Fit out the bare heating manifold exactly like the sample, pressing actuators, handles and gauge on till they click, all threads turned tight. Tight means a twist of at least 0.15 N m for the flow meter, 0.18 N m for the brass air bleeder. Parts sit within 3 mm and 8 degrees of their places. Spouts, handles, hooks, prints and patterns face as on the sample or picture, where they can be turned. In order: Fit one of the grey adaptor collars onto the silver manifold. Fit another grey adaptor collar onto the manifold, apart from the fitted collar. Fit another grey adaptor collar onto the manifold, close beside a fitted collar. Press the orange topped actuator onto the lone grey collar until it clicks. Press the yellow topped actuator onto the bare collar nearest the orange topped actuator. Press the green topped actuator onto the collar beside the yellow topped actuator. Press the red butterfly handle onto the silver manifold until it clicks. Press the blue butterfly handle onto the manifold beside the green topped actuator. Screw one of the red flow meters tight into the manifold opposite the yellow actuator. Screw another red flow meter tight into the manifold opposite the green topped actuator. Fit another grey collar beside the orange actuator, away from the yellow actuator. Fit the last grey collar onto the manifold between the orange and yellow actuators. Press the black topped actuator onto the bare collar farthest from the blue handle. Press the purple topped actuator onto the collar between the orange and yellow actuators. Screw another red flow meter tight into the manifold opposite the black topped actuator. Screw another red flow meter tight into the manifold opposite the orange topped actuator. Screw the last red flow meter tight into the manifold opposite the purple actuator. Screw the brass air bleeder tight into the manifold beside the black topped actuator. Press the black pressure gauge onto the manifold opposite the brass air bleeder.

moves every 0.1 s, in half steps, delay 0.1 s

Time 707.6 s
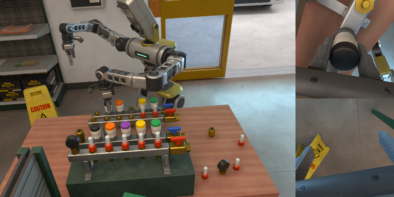C533 R367670633500600500514500401110e399632695 L435701537500600500468500595040e501645507

hold
hold
L500498500500500500510
hold
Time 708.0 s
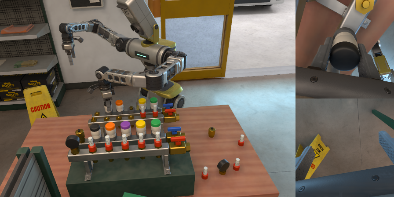C533 R367669633500600500514500401110e399632695 L435701537500600500468500595040e501644507

L500500500
hold
hold
hold
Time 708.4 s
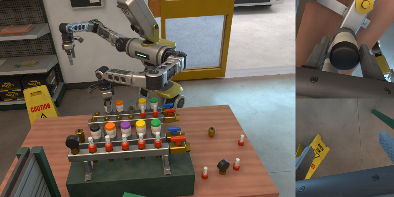C533 R367669633500600500514500401110e399632695 L435701537500600500468500595050e501644507

hold
hold
L500480500
L500456500
L502428500500502498500
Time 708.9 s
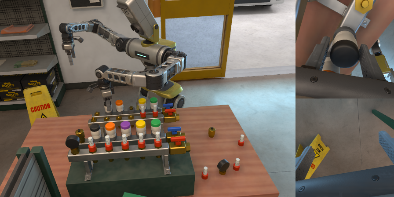C533 R367669633500600500514500401110e399632695 L435697537500600500468500595050e501642508

L506412497500504498505
L526418485502512498500
L553436468502518498500
L575460455502522496500
